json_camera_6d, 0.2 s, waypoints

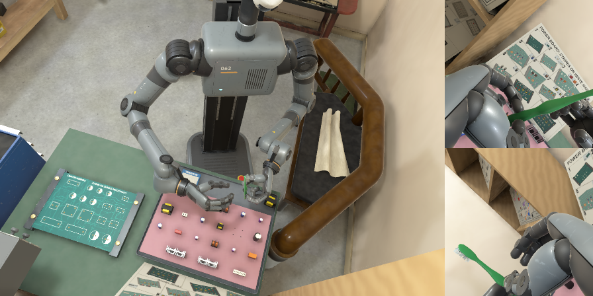R 17 146 999, 95 -19 24, 30 79 -54, 24, tips 17 26 124, 25 67 125, 6 67 125, -14 67 121. L 76 165 1058, -94 32 -14, -35 -90 27, 2, tips 17 -32 107, 25 -56 109, 6 -45 64, -13 -42 57. Base. Camera 1164, 8 -49 -87
{"right": {"position": [0.017, 0.146, 0.999], "rotation": [0.089, -0.583, -0.807, 0.299, 0.789, -0.537], "gripper": 0.024, "thumb": [0.017, 0.026, 0.124], "index": [0.025, 0.067, 0.125], "middle": [0.006, 0.067, 0.125], "ring": [-0.014, 0.067, 0.121]}, "left": {"position": [0.076, 0.165, 1.058], "rotation": [0.041, -0.302, -0.952, -0.348, -0.898, 0.270], "gripper": 0.002, "thumb": [0.017, -0.032, 0.107], "index": [0.025, -0.056, 0.109], "middle": [0.006, -0.045, 0.064], "ring": [-0.013, -0.042, 0.057]}, "base": [0.000, 0.000, 0.000]}

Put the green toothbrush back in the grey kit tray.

{"right": {"position": [0.001, 0.150, 0.998], "rotation": [0.243, -0.559, -0.793, 0.257, 0.825, -0.502], "gripper": 0.024, "thumb": [0.017, 0.026, 0.124], "index": [0.026, 0.067, 0.125], "middle": [0.006, 0.067, 0.125], "ring": [-0.015, 0.068, 0.122]}, "left": {"position": [0.084, 0.170, 1.065], "rotation": [-0.116, -0.297, -0.948, -0.326, -0.890, 0.319], "gripper": 0.000, "thumb": [0.018, -0.037, 0.106], "index": [0.025, -0.050, 0.106], "middle": [0.006, -0.045, 0.064], "ring": [-0.013, -0.041, 0.057]}, "base": [0.000, 0.000, 0.000]}
